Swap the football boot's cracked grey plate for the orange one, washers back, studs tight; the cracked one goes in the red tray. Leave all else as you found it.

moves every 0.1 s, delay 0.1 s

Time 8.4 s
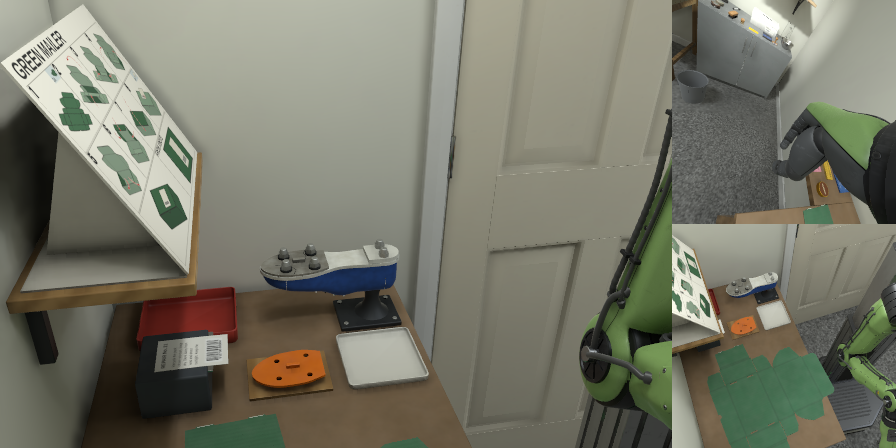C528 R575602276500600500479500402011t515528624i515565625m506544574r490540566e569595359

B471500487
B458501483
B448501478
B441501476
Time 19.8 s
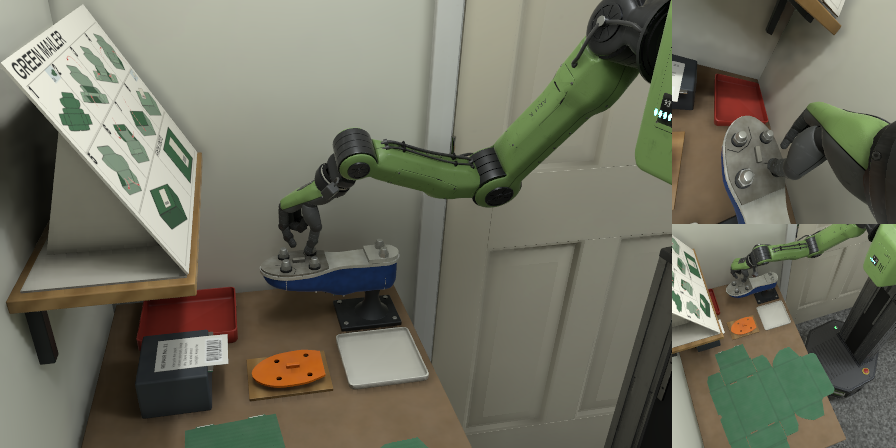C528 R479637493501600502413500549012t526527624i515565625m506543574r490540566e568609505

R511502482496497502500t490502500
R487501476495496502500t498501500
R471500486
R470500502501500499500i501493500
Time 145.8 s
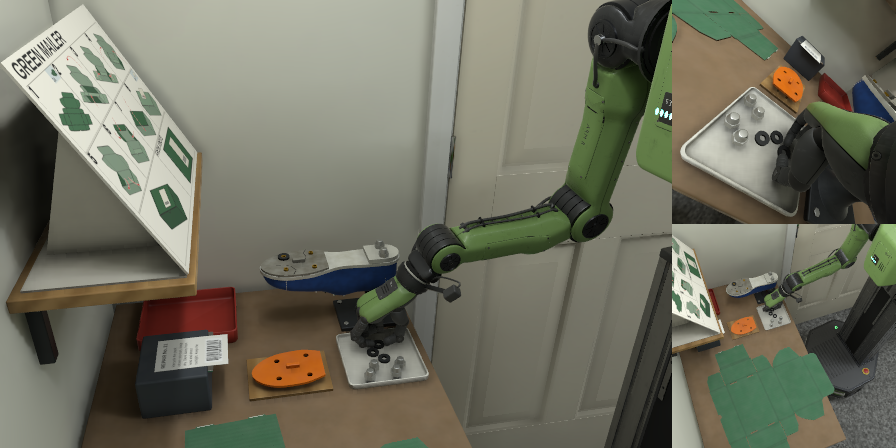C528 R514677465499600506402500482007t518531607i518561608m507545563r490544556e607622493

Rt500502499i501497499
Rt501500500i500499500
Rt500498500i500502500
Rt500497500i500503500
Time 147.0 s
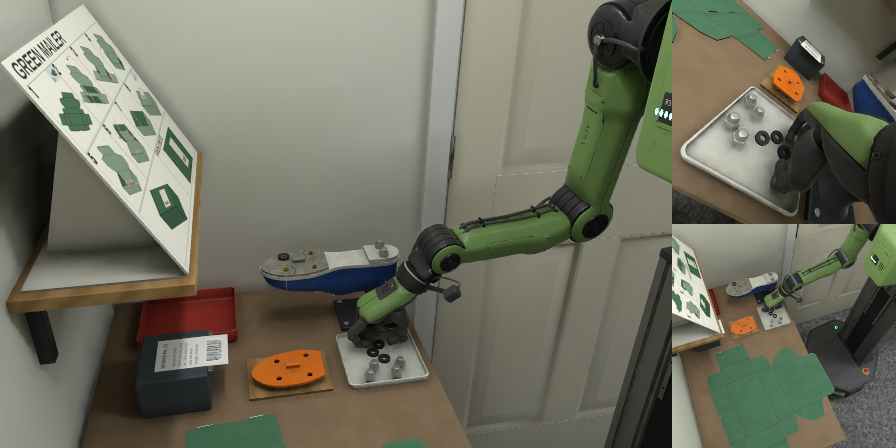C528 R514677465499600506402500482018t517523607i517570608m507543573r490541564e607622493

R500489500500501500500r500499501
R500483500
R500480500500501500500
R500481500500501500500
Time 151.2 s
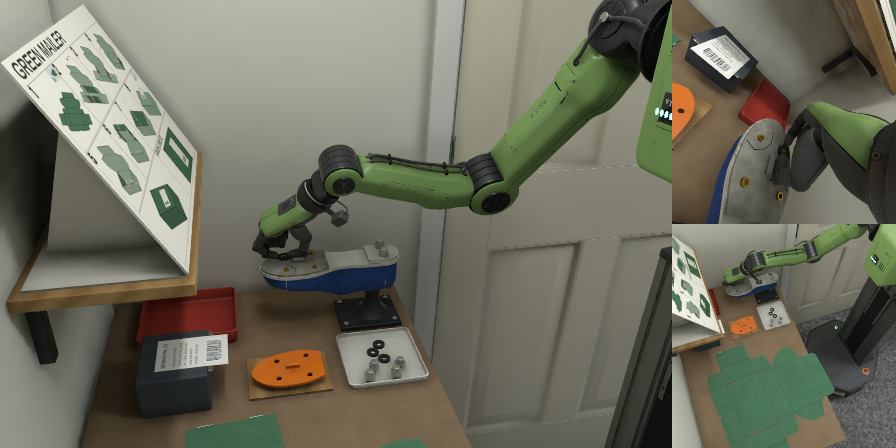C528 R470643487499596527400500496008t517530607i518562608m507543571r490540563e564610497

R499493500500501500500t501504497m500500497r500500497
R500489500
R500484499500502500500m500500497r500501497
R506480493500500500500
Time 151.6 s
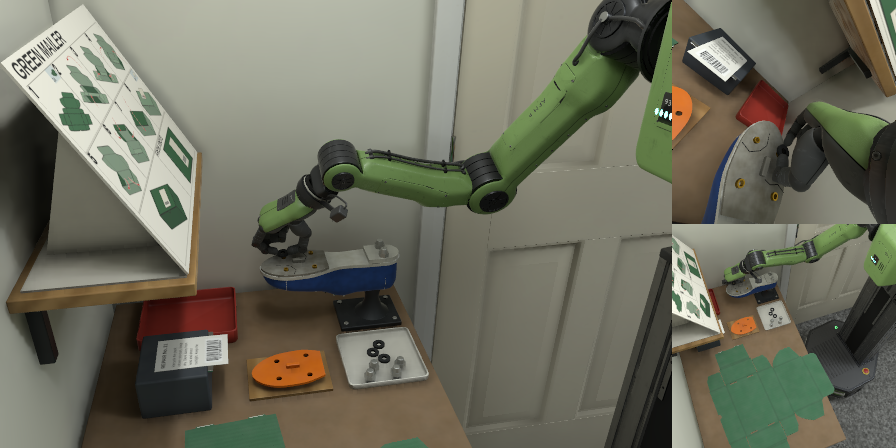C528 R470640487499596527400500497007t518530607i518561608m507543567r490540560e563609497

R517480482500496500500
R527486471499493500500m500501498r500501498
R533495466498491499500
R536502463497491499500
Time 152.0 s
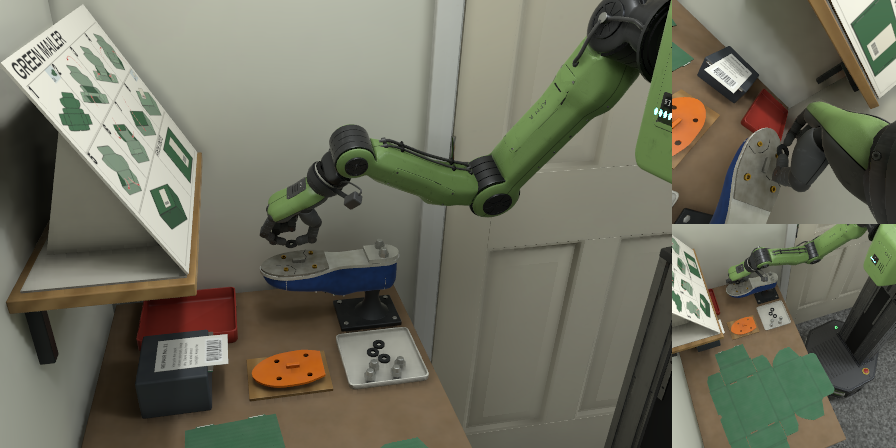C528 R476632481497597526400499492007t518531607i518562608m507544564r490541557e566611496

R537505463496491499500i501494497m500501499r500501499
R536512470495493499500
R535524481495497499500
R533534494495501498500
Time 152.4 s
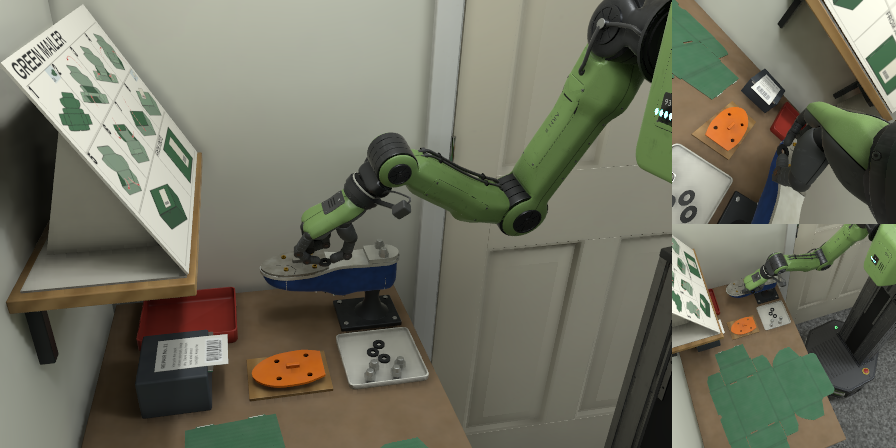C528 R492635466495598520402499480008t518531607i518562608m507545563r490543555e578618490

R529540504495504498500
R525543510496504499500
R522546511497503500500
R517544508497501500500
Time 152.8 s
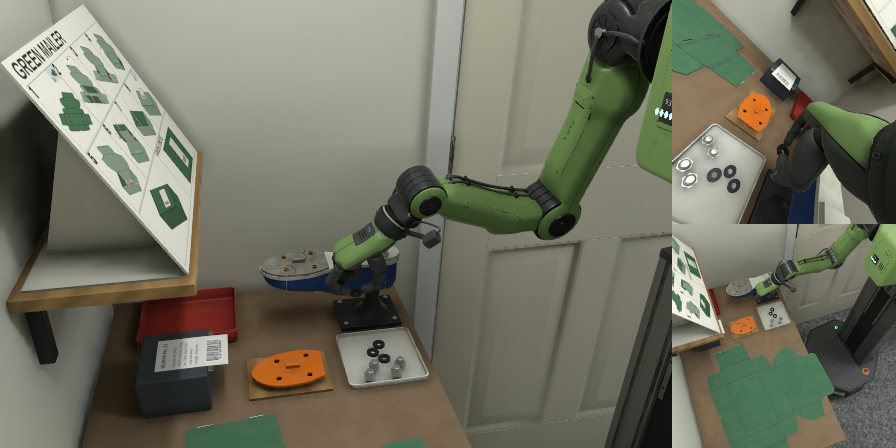C528 R504651467498599513401500483008t518531607i518562608m507545563r490543555e594621494

R510539504499499500500
R504531502500498500500
R502521501500498500500
R501512500
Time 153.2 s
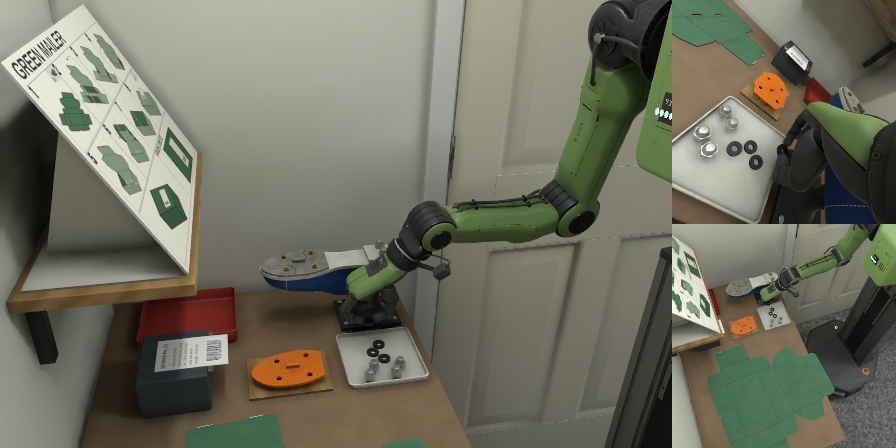C528 R509668469498599511402500483008t518531607i518562608m507545563r490543555e602621497

hold
hold
hold
hold
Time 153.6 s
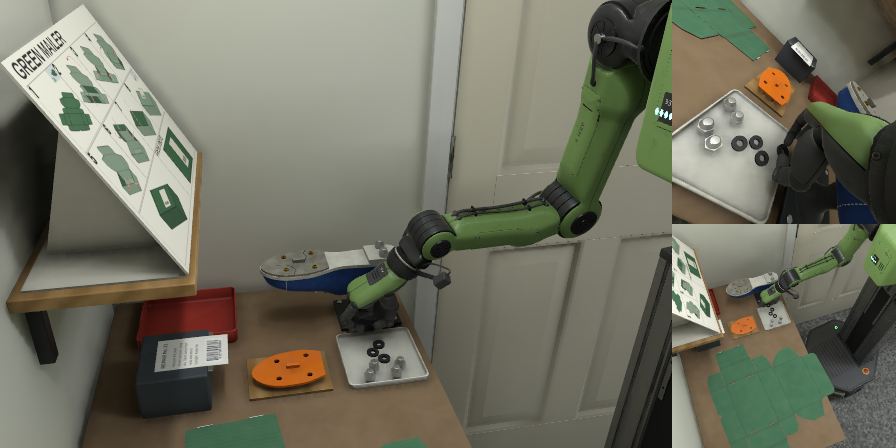C528 R510671469498599511402500482008t518531607i518562608m507545563r490543555e603621496

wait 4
R499504501
R499509502
R500512502500501500500
R501512501499501500500
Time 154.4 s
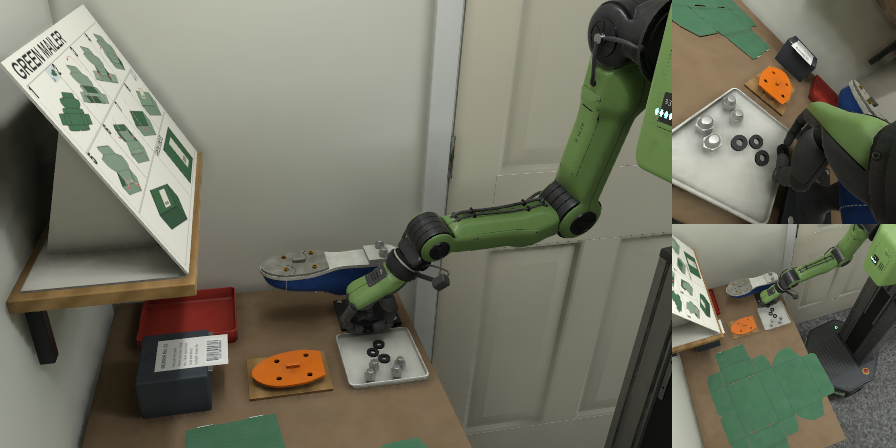C528 R509673470498599511402500482008t518531607i518562608m507545563r490543555e602621496

R501509501
R500505500
hold
R500501500
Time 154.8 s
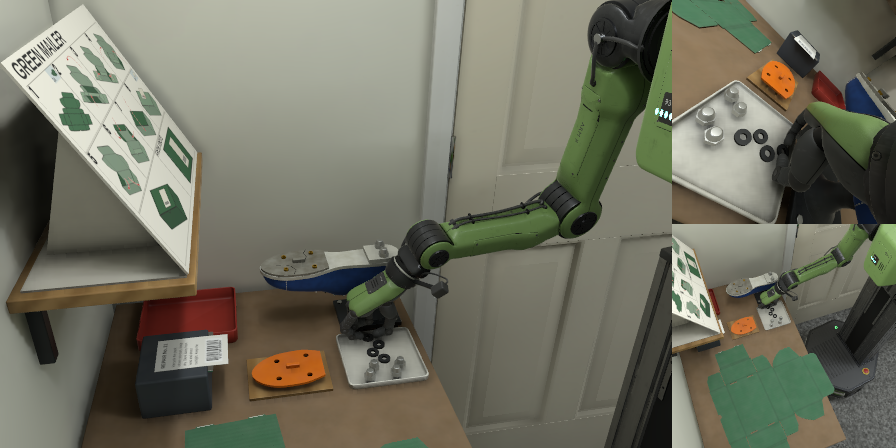C528 R509677470498599510402500483008t518531607i518562608m507545563r490543555e603621496

hold
hold
hold
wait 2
R500501500
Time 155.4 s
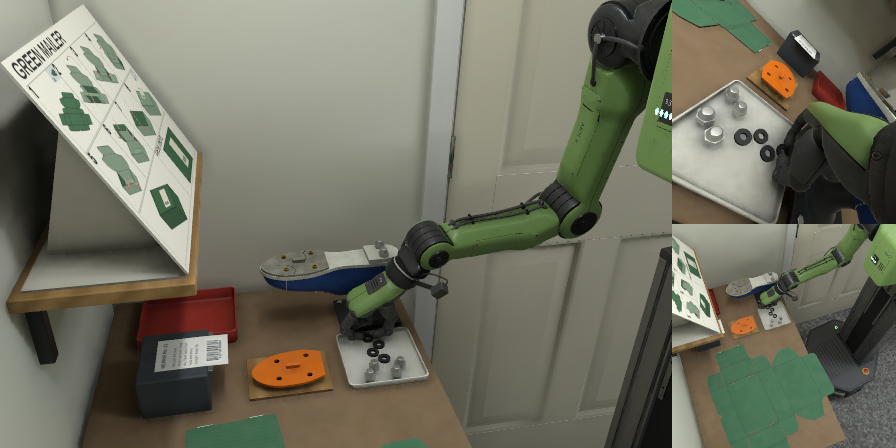C528 R509677470498599510402500483008t518531607i518562608m507545563r490543555e603621496

hold
Rt499503498i501494497
hold
hold
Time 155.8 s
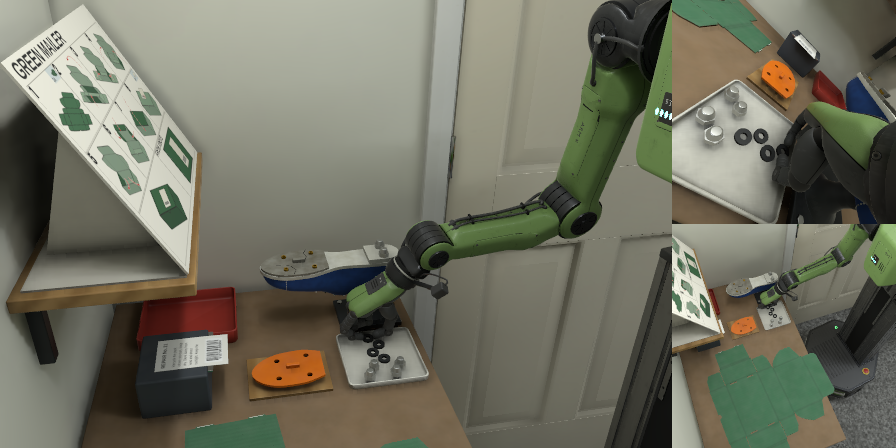C528 R509677470498599510402500482008t518531607i518562608m507545563r490543555e603621496

Rt500502499i501497499
Rt501500500i500500501
Rt500498500i500502500
Rt500497500i499503500
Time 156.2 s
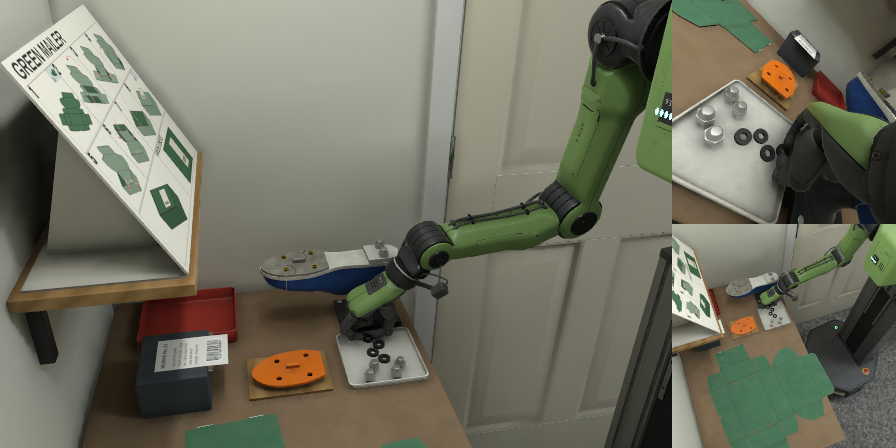C528 R509677470498599510402500483008t518531607i518562608m507545563r490543555e603621496

Rt499495500i499504500
Rt499494500i499507500m500499505r500498504
Rt499496500m500499506r500497506
Rm500500506r500497507
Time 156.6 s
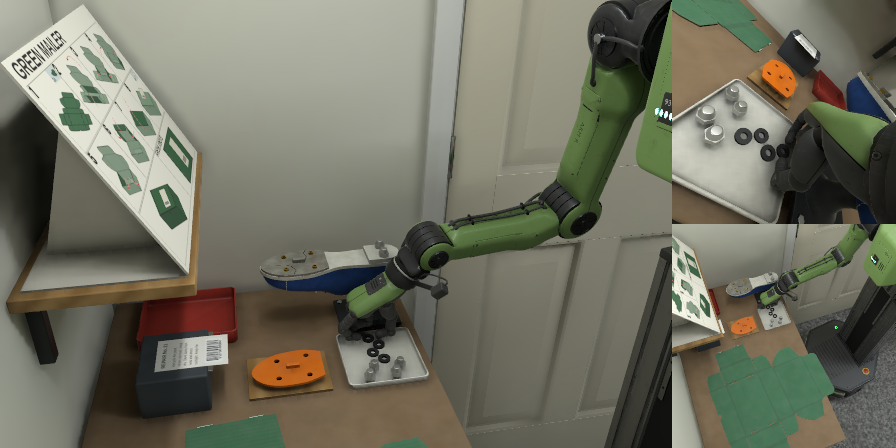C528 R509677470498599510402500483017t517524607i517568608m507544566r490541558e603621496

Rm500500506r500499506
Rm500499505r500501504
R500498500r500501503
R500494500m500500502
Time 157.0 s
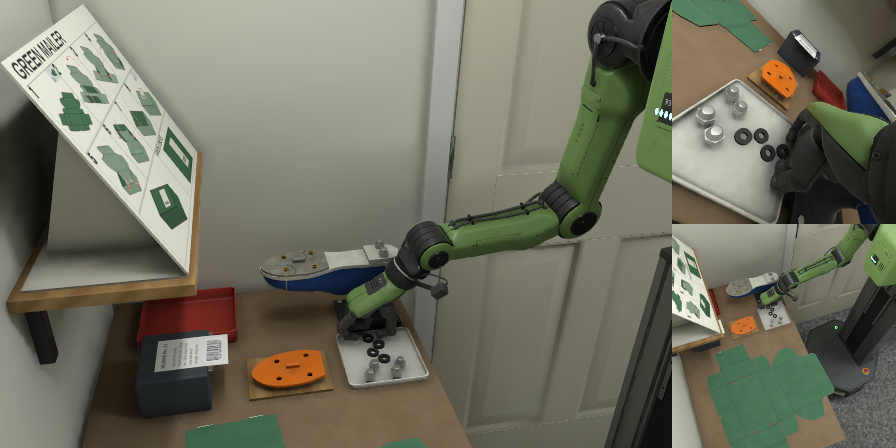C528 R509677470498599510402500483018t517523607i517570608m507544573r490540565e603621496

R501489500500501500500
R501484500
R500481500500501500500
R500481500501501500500
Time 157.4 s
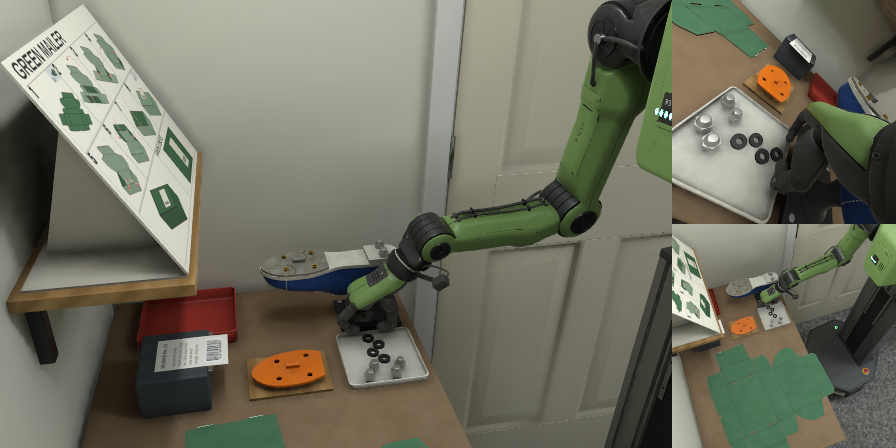C528 R510671470498599510401500484019t517523607i517570608m507544574r490540566e603621497

R500477499502499500500
R500467498504497500500
R500458497506494501500
R500454497508491502500
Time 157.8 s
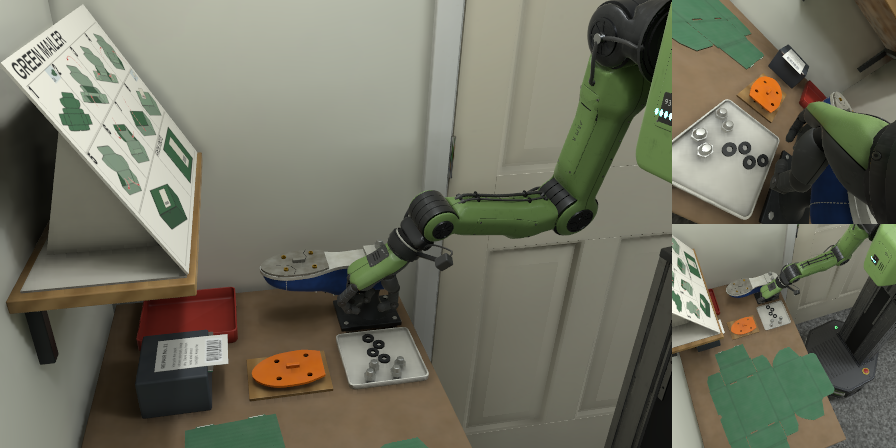C528 R510659470497599514402500481019t517523607i517570608m507544574r490540566e602620498

R499453498509490502500
R498453501510490502500
R493459509509495502500
R486470521507503502500
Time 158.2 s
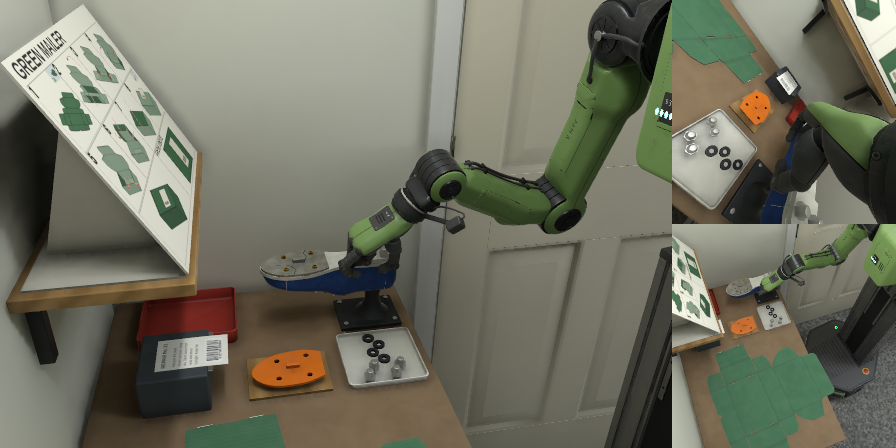C528 R509639470491596527405500467019t517523607i517570608m507544574r490540566e596620498

R483481526505507501500
R487490521503508500500
R492495513501506500500
hold
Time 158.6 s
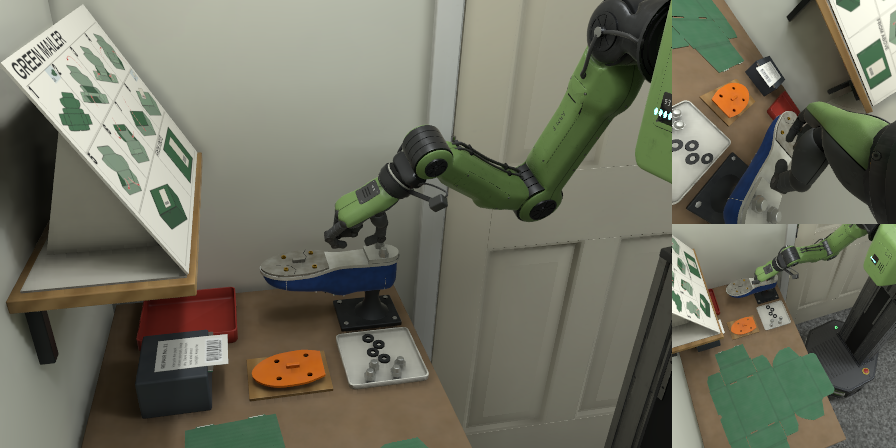C528 R503632480492594533403500476019t517523607i517570608m507544574r490540566e587617504

hold
hold
hold
B504500498
B516500493
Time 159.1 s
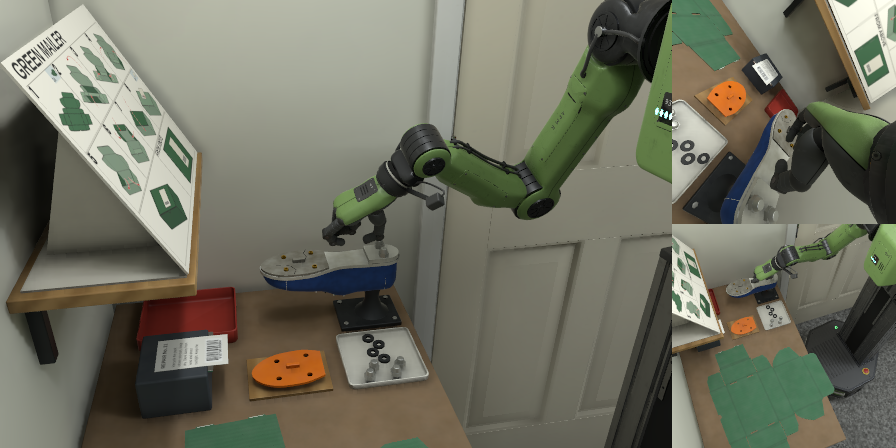C528 R502631480493594533403500477019t517523607i517570608m507544574r490540566e586616505

R499500499 B532500486
B545499482
B552499479
B551499480
